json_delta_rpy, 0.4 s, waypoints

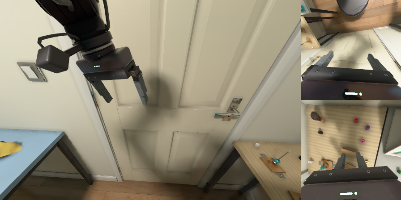R 139 -737 116, 15 -24 -96, -99 -2 -14, 34. L 387 24 406, 13 -25 -96, 45 88 -17, 110. Base. Camera 140 -15 551, 84 -11 -53, -13 -99 0

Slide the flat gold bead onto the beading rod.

{"right": {"position": {"x": -50.9, "y": 45.2, "z": -56.0}, "rotation": {"roll": -1.3, "pitch": 6.2, "yaw": 8.4}}, "left": {"position": {"x": 0.5, "y": 0.2, "z": -0.2}}, "base": {"forward": 0.1, "left": 0.0, "turn_left": 0.0}}
